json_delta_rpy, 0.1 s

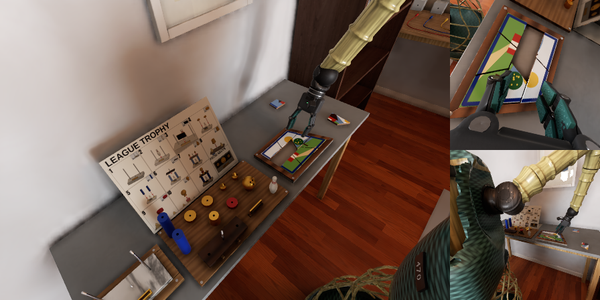R 510 -539 64, 20 41 -89, 96 -25 10, 58. Camera 421 223 755, 35 -58 -74, -90 -44 -8

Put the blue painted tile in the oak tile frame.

{"arm": {"position": {"x": 7.1, "y": -10.7, "z": 2.5}, "rotation": {"roll": -6.7, "pitch": -1.5, "yaw": 5.4}, "grip": 0.54}}
